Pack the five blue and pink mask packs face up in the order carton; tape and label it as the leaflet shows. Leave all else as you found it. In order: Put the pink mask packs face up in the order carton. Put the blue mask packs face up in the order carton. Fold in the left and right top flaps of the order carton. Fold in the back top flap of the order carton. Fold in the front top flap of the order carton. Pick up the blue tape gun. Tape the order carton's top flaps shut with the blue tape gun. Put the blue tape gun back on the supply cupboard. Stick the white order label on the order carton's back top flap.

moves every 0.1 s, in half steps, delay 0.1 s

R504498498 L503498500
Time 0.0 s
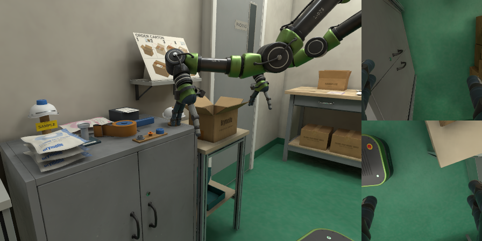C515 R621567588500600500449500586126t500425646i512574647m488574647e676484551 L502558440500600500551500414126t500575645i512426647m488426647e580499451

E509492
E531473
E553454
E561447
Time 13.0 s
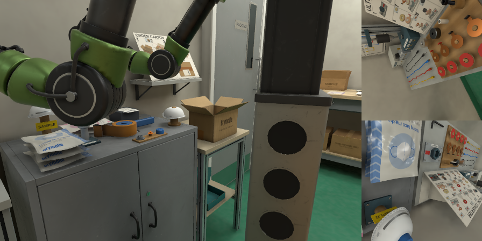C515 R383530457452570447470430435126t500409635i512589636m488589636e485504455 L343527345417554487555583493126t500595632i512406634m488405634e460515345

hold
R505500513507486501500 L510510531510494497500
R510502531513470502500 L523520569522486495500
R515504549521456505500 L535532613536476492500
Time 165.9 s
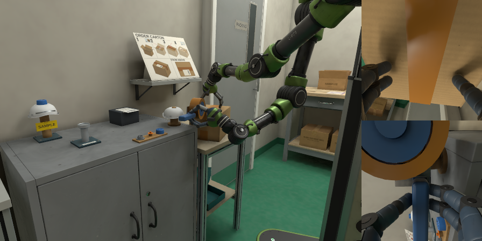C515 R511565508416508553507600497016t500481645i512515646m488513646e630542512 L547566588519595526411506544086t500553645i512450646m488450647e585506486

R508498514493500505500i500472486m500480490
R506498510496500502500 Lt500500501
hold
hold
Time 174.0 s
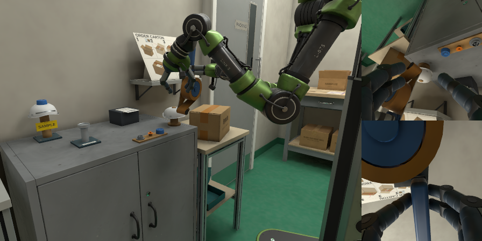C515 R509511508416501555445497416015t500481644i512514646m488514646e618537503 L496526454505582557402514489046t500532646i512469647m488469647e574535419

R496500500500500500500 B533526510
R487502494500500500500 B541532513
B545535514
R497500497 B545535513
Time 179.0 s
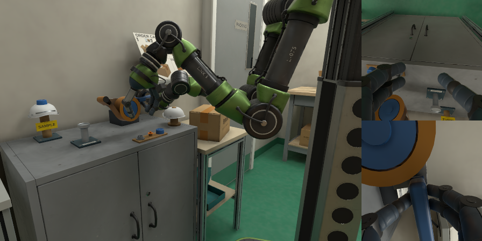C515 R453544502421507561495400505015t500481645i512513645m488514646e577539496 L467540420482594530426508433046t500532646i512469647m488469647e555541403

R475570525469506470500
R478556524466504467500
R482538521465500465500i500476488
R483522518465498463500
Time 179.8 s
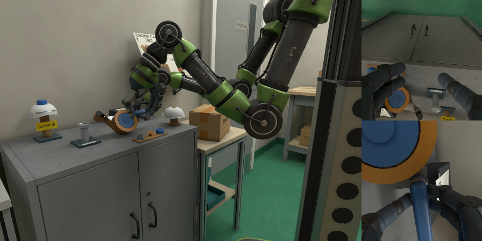C515 R446560509434554553461416537015t500481645i512513646m488514646e560532498 L467540420482594530426508433046t500532646i512469647m488469647e555541403

R488508514465500465500
R490510514465500465500 L503498501
R491512511465498463500
R494516508465498463500
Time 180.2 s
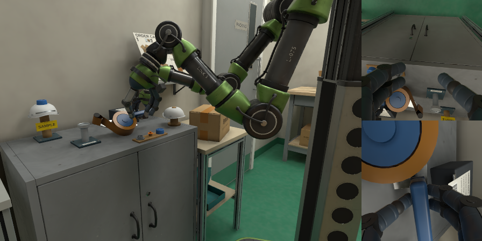C515 R444563511447575540446434552015t500481645i512513646m488514646e549525502 L467540420482594530426508433046t500532646i512469647m488469647e555541403

R497518505465498463500
R503520501467500464500
R508522498468500466500
R511522494471500470500
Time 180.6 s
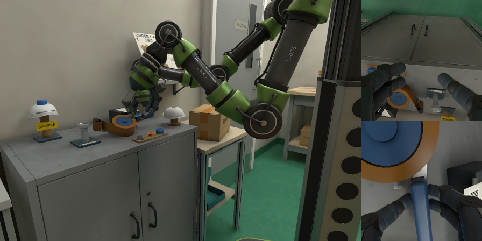C515 R443567511464590523434458563016t500481645i512514646m488514646e538515507 L467540420482594530426508433046t500532646i512469647m488469647e555541403

R512520492475500475500
R512516492481500481500
R511512494487500485500t500515494i500486494m500488495
Rt500501500i500499500m500499500
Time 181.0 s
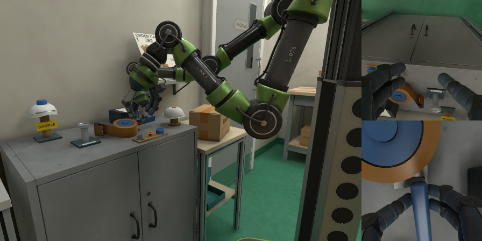C515 R445571510479597510430478568016t500481645i512514646m488514646e531506510 L467540420482594530426508433046t500532646i512469647m488469647e555541403

Rt500499500i500501500m500501500
Rt500498500i500503500m500503500
Rt500497500i500503500m500504500
Rt500492500i500511500m500511500
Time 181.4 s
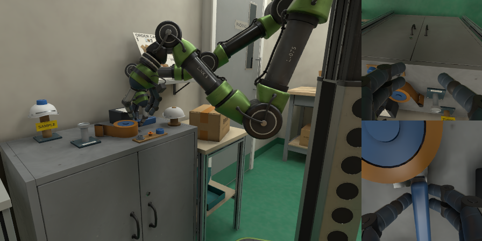C515 R445572509483598506429483568021t500478645i512516647m488516646e529503511 L467540420482594530426508433046t500532646i512469647m488469647e555541403

Rt500487500i500514500m500514500
Rt500492500
hold
hold
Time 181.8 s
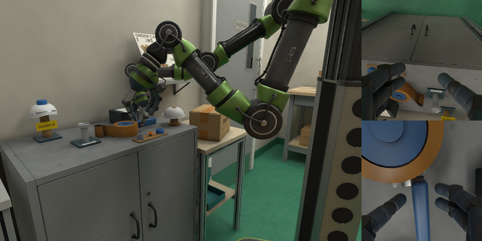C515 R445572509483598507429483568043t500468645i512528647m488528646e529503511 L467540420482594530426508433046t500532646i512469647m488469647e555541403

hold
hold
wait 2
R502488499509500510500
R504474499519500519500
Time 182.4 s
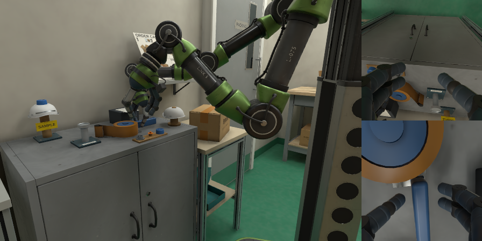C515 R445572509482598507429483568046t500468645i512531647m488531646e529503511 L467540420482594530426508433046t500532646i512469647m488469647e555541403

R509450495530500532500
R514430491539498542500
R513420489547488546500
R505420490550476544500
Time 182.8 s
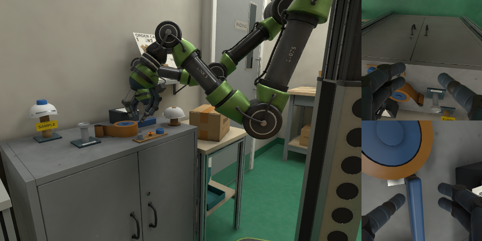C515 R446564509465591523433459562046t500468645i512531647m488531646e538515507 L467540420483594530426508433046t500532646i512469647m488469647e555541403

R485440499556454536500t500504499i500496499m500497499
R465464507559436527500t500503500i500497500m500498500
R454482515564422515500t500506499i500494499m500495499
R453490518567416505500t500501501i500499501m500499501
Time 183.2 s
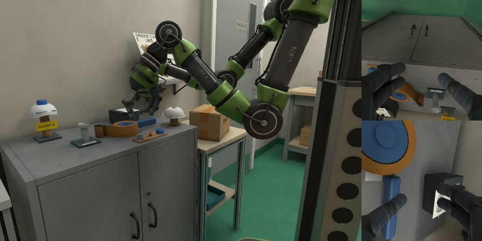C515 R442555509441573535432432527041t500470645i512529646m488529646e546523501 L467540420482594530426508433046t500532646i512469647m488469647e555541403

R460490519569416498500t500504500i500496500m500496500
R468490519571416491500t500500501i500500501m500500501
R478490518571418485500
R485492520572420481500i500499500m500500501
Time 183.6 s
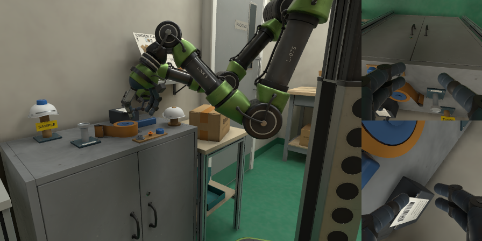C515 R435553512426561529433434467036t500473645i512526647m488526647e548524499 L467540420482594530426508433046t500532646i512469647m488469647e555541403

R492494520575424478500i500499500m500499500
R496496520576426475500t500501500
R502498520577428471500m500498500
R509502520578430468500i500499500m500499500
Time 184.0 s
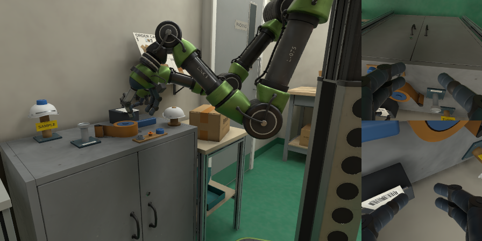C515 R432552515424561521451466420036t500473646i512526647m488526647e551526499 L467540420482594530426508433046t500532646i512469647m488469647e555541403

R513504521579434466500t500504499i500496499m500497499
R515504520581438465500t500501500i500499500m500499500
R520504521582442462500
R521502520584444462500
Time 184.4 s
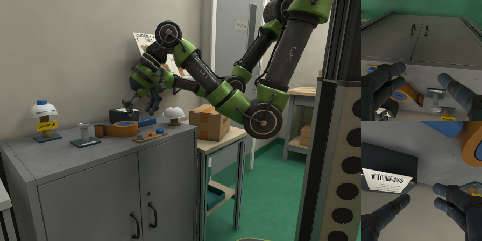C515 R434553518429567521484514402032t500475645i512524647m488524647e555529499 L467540420482594530426508433046t500532646i512469647m488469647e555541403

R526500523587446463500
R528498522589450464500
R531498524591452464500
R532498521589454464500
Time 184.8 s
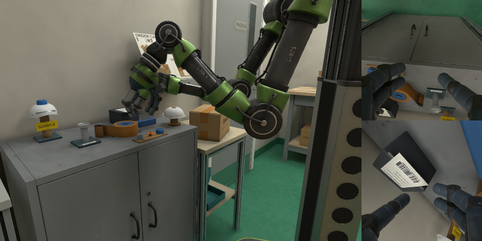C515 R438553522437569535520558421033t500474645i512524647m488524647e562533500 L467540420483594530426508433046t500532646i512469647m488469647e555541403

R528500520575460471500
R522498516558470479500
R514500510536482488500
hold
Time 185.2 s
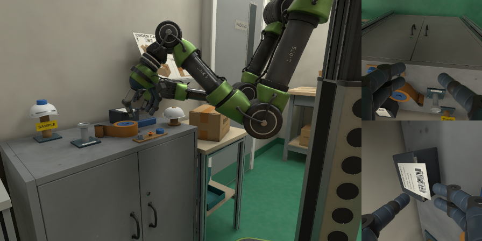C515 R442553525439563548545578456033t500474645i512524647m488524647e569537501 L467540420482594530426508433046t500532646i512469647m488469647e555541403

hold
hold
hold
R494506508
R487516517499500498500
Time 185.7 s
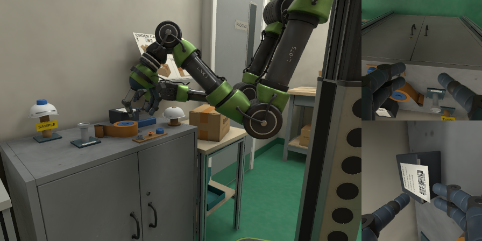C515 R443553526439561550547579461033t500474645i512524647m488524647e571538501 L467540420482594530426508433046t500532646i512469647m488469647e555541403

R476526525
R471530528
R469530527
R472528524
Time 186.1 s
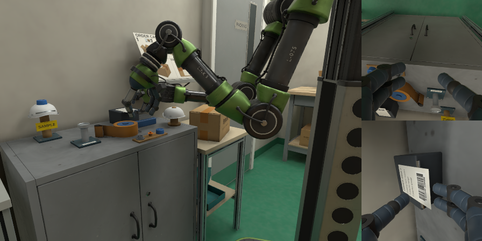C515 R439557529439562550548579461033t500474645i512524647m488524647e568536502 L467540420482594530426508433046t500532646i512469647m488469647e555541403

R479522520
R486518515
hold
R497504503
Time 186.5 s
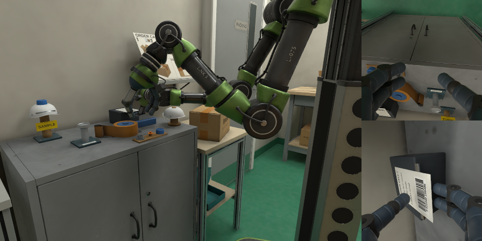C515 R435561533439562550548579461033t500474645i512524647m488524647e564534503 L467540420482594530426508433046t500532646i512469647m488469647e555541403

hold
Rt500504500i500495500m500495500
R503498501t500505500
Rt500505500i500494500m500494500
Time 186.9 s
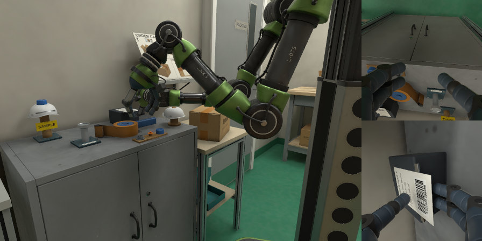C515 R434562533439562550548579461031t500475645i512523647m488524647e563534503 L467540420482594530426508433046t500532646i512469647m488469647e555541403

Rt500505500i500494500m500494500
Rt500505500i500494500m500494500
Rt500505500i500494500m500494500
Rt500505500i500494500m500494500
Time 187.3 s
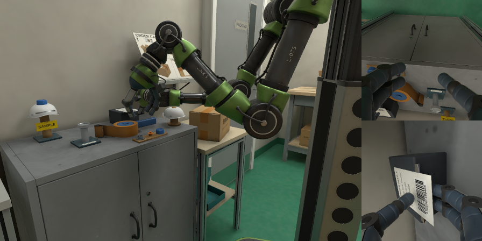C515 R434562533439562550548579461018t500482645i512516647m488516647e563534503 L467540420482594530426508433046t500532646i512469647m488469647e555541403

Rt500505500i500494500m500494500
Rt500505500i500494500m500494500
Rt500505500i500494500m500494500
Rt500505500i500495500m500494500
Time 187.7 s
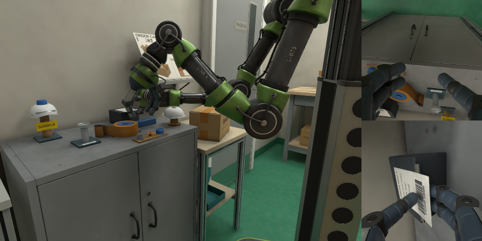C515 R434562533439562550548579461005t500487645i512509647m488510647e563534503 L467540420482594530426508433046t500532646i512469647m488469647e555541403

Rt500505500
Rt500502499i500498499m500498499
Rt500505497i500496497m500495497
Rt500508495i500493496m500493496
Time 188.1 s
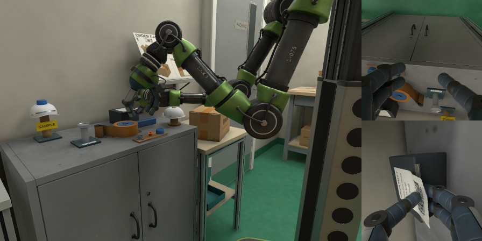C515 R434562533439562550548579461000t500490646i512506648m488506648e563534503 L467540420482594530426508433046t500532646i512469647m488469647e555541403

hold
hold
Rt500508497i500495498
R504498499
R505490496
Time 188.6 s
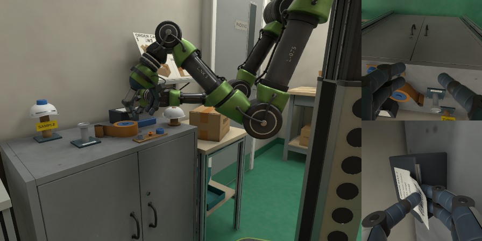C515 R434562533439562550548579461000t500491645i512505646m488505646e563534503 L467540420482594530426508433046t500532646i512469647m488469647e555541403

R509480495
R512468492
R515458489
R517446488
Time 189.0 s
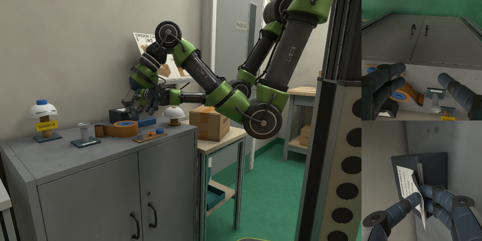C515 R435560533439562550548579461000t500491645i512505646m488504646e564534503 L467540420483594530426508433046t500532646i512469647m488469647e555541403

R517434488
R519424487
R519418487
R522410484
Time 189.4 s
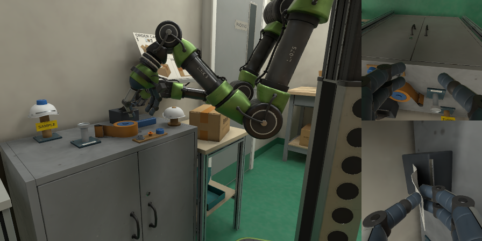C515 R437550530439562550548579461000t500492645i512505646m488504646e566535502 L467540420482594530426508433046t500532646i512469647m488469647e555541403

R524404484
R524414484
R519432487
R512458492
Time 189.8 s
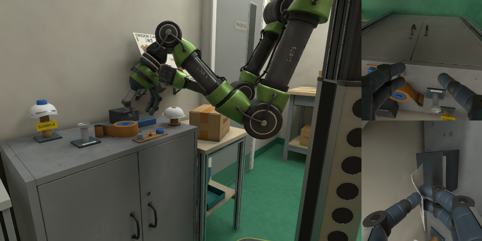C515 R441536528439562550548579461000t500492645i512505646m488504646e567536501 L467540420482594530426508433046t500532646i512469647m488469647e555541403

hold
hold
hold
hold
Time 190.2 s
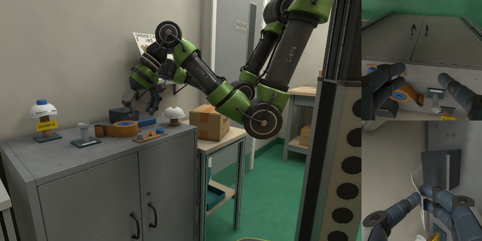C515 R442530527439562550548579461000t500492645i512505646m488504646e566536501 L467540420482594530426508433046t500532646i512469647m488469647e555541403

R516494499502488512500 L504496518500508500500
R530490496504472524500 L506494536500516500500
R549484495507456534500i500494498m500496499 L506490551500522500500
R561478493509444539500 L506488557500524500500
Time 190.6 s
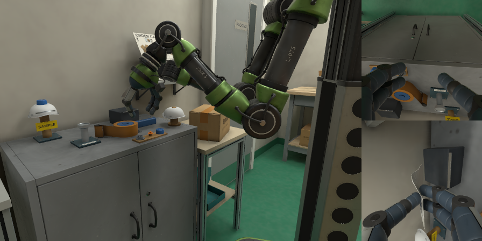C515 R444530526431557545545582466000t500492645i512505646m488504646e571537502 L467540423484594531423508437046t500532646i512469647m488469647e555541403

R566476491509438539500 L507488565500528500500
R568480488509436533500 L507488571500532500500
R559486489508446525500 L505490568500530500500
R547484491506456519500 L504490556500526500500
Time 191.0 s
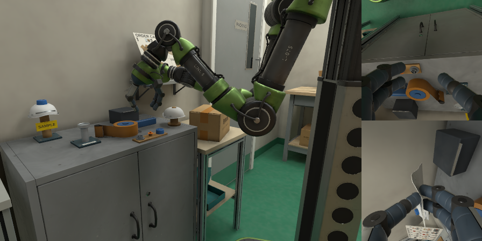C515 R453526524410539521536592484000t500492645i512505646m488505646e591543506 L468538434489594533414508450046t500532646i512469647m488469647e553540406

R538488494504464513500 L505492547500522500500
R534490493505468509500 L506492542501520502500
R540490493506460506500 L506490551501524502500
R552492491508450506500 L507488565502528499500
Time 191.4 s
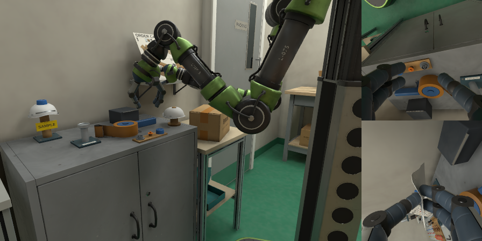C515 R459524522405531503531595494000t500491645i512505646m488505646e600544506 L469537442494594534408508461046t500532646i512469647m488469647e550539408

R560494491509442503500 L507486578500534500500
R562498490510438499500 L507486584500536500500
R561502488515434493500 L507486584500538500500
R561504488517432488500 L507486584502538499500
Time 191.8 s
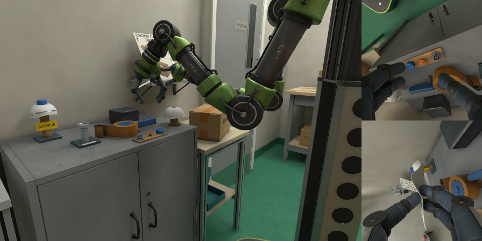C515 R468523520408531475530595509000t500491645i512505646m488505646e603545506 L470535454500594534403508479046t500532646i512469647m488469647e547538412

R561508488520428483500 L507486584502538499500
R561510488522426478500 L507484584502536499500
R559514489528422470500 L507486573501532502500
R557514488532420464500 L506488557501526502500
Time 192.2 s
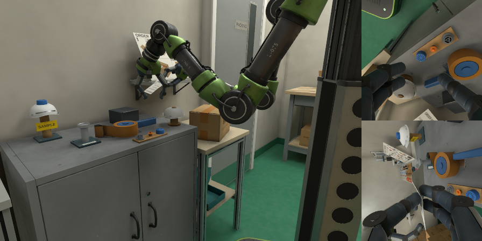C515 R478525517428543446530590531000t500491645i512505646m488505646e597544511 L471533468508594534400508500046t500532646i512469647m488469647e543535417

R549512490531426465500 L504492545501520502500
R541510491527438468500 L504494539502518499500
R527504493520456477500 L504494526
R515500495 L504494513502508499500
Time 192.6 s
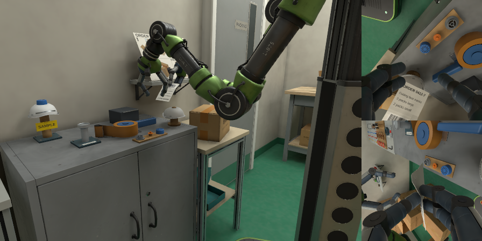C515 R487528515462563432529577556000t500491645i512504646m488505646e583540520 L471532476512594533401508512046t500532646i512469647m488469647e540533421

hold
hold
hold
hold
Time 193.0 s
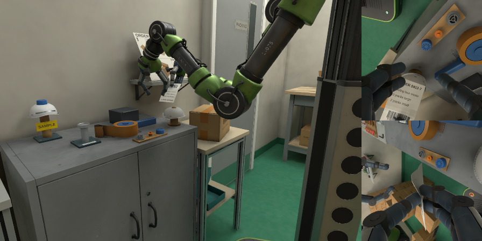C515 R488528515470567432528574561000t500491645i512504646m488505646e578539523 L472531477513594533401508515046t500532646i512469647m488469647e540532422

hold
hold
R499498496 L501500496
R498498494 L500500494
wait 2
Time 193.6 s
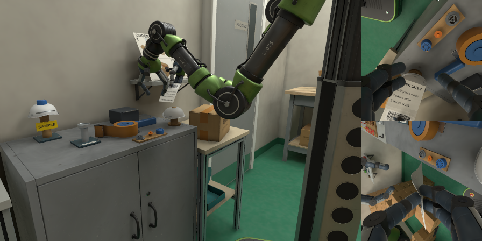C515 R488528514470567432528574561000t500491645i512504646m488505646e578538523 L472531477513594533401508515046t500532646i512469647m488469647e540532422

hold
hold
B500499500
B497495500
B492487500
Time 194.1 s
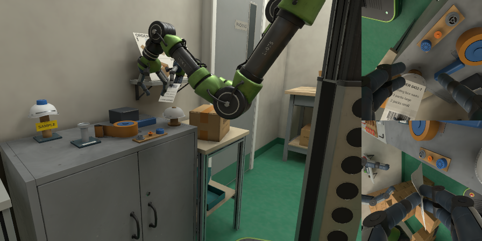C515 R488528514470567432528574561000t500491645i512504646m488505646e578538523 L471531477513594533401508515046t500532646i512469647m488469647e540532422

R506498500 B487478500
L508496506 B482470499
B477462499
B473455499
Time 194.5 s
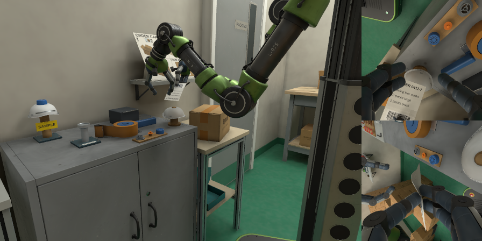C515 R496528522470567432528574561000t500491645i512504646m488505646e585539529 L480531485513593533401508515046t500532646i512469647m488469647e547532429

B470450500
B467447499
B466444499
B465442499
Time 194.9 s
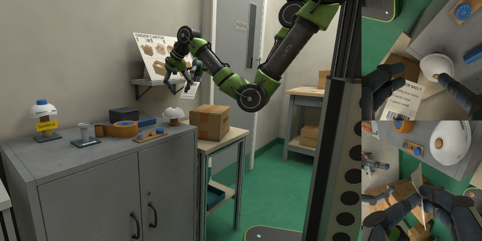C515 R515528541470567432528574561000t500491645i512504646m488505646e603539547 L498531504513594533401508515046t500532646i512469647m488469647e564532446

B464441499
B465442499
B467444499
B469448499
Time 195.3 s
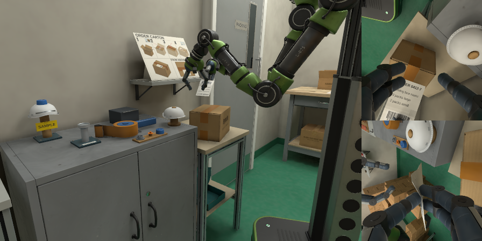C515 R536528562469567432528574561000t500491645i512504646m488505646e624539567 L520531525513594533401508515046t500532646i512469647m488469647e585532467

B472454499
B476460500
B480467500
L500500494500500500500 B484474500
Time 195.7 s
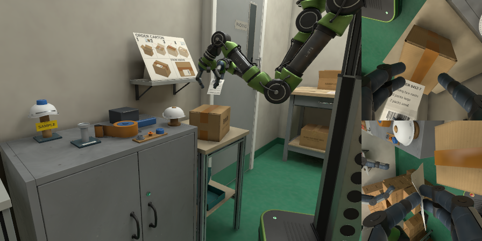C515 R552528578469567432528574561000t500491645i512504646m488505646e641538584 L536531541513594533401508515046t500532646i512469647m488469647e601532484

B489483499
B495492500
hold
hold
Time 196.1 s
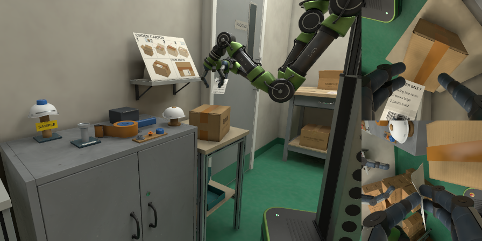C515 R558528584469567432528574561000t500491645i512504646m488505646e647538591 L541531546512594532401508515046t500532646i512469647m488469647e608532490

hold
R504498501
Ri500495498m500495497
hold
